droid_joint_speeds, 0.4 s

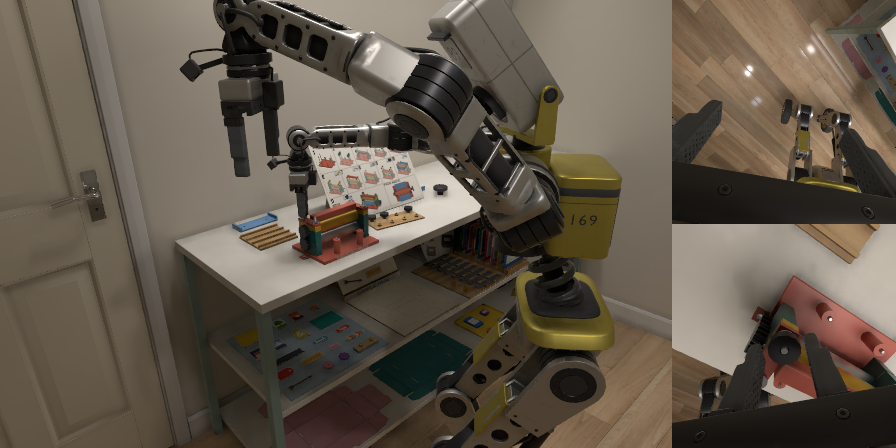R joints 91 29 -88 54 -91 92 16, 591 -249 138, 0 0 -100, 15 -99 0, 38. L joints -33 146 49 59 130 -111 16, 458 317 442, 0 0 -100, 0 -100 0, 110. Torso joints 374. Base. Camera 157 985 622, 24 -89 -38, -97 -25 -5

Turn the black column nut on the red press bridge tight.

[0.00, 0.01, 0.01, 0.01, 0.00, 0.00, -2.23, 0.66, 0.00, 0.00, 0.00, 0.00, 0.00, 0.00, 0.00, 0.00, 0.000, 0.000, 0.000, 0.000]
